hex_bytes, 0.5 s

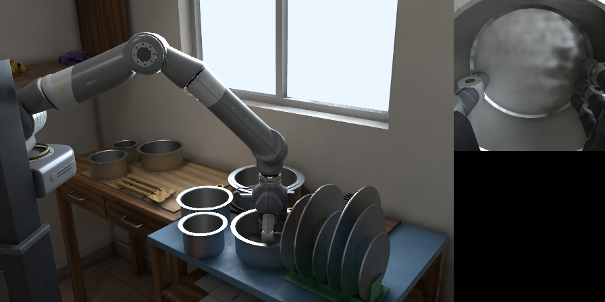R 98 682 1147, 0 100 0, 18 0 98, 124, tips 0 -70 177, 30 77 176, 0 77 176, -30 78 176. Base. Camera 721, -1 34 94, 100 4 0

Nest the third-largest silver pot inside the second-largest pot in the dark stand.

8008008008008008000008007767DA8008CE7B98008DC7B98008CE7B8800800800
